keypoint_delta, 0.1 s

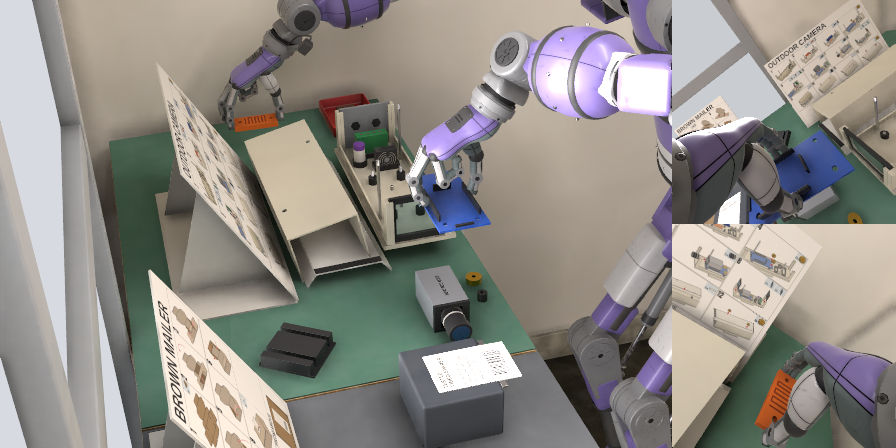R -213 909 1852, 0 100 0, -98 0 -17, 79, tips 15 0 125, 23 95 126, 6 95 125, -10 43 56. L 115 798 1350, 0 100 0, 97 0 23, 59, tips 15 -10 124, 24 -85 126, 7 -85 125, -11 -43 56. Base. Camera 959, -3 53 85, 100 6 0

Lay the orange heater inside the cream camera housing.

R502498501485501497514500503t500513501i499494501m500493500r500500500 L503498501484501496513500503t500488499i499505500m500507499r500500500
